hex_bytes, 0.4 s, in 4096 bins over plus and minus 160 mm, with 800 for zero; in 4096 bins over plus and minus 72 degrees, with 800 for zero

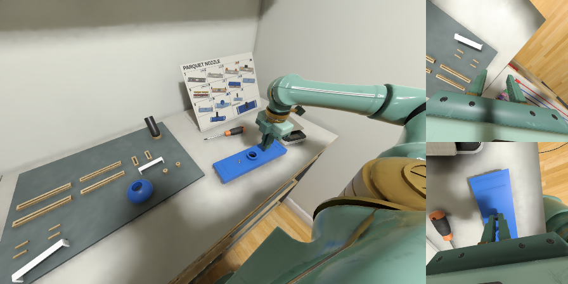R 199 379 376, 1 100 0, 48 0 -88, 8. L -485 290 -25, 0 100 1, -51 0 -86, 43. Base. Head -37 44. Camera 449, 0 70 72, 100 0 0

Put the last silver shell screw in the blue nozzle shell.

7F081683880385380EFFF8008008008008008009BC800800800800800
